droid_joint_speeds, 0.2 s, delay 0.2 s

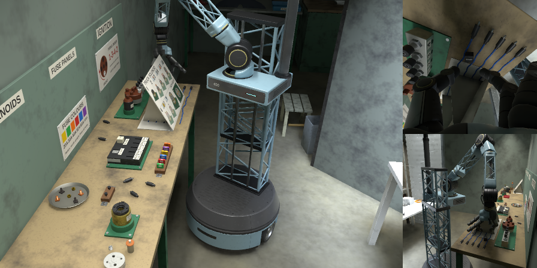R joints 65 41 -41 115 42 56 89, 40 -525 118, 18 21 -96, -75 66 0, 44, tips 0 -35 176, 30 124 158, 0 32 178, -30 124 158. Torso joints 575. Camera 1707 895 1003, -71 -48 -52, -57 82 2

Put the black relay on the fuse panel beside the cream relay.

[0.05, 0.12, 0.10, 0.03, 0.13, -0.13, -0.09, 0.71, 0.000, 0.000, 0.000, 0.000, 0.000, 0.000, 0.000, 0.000, 0.000, 0.000, 0.000, 0.000, 0.000]
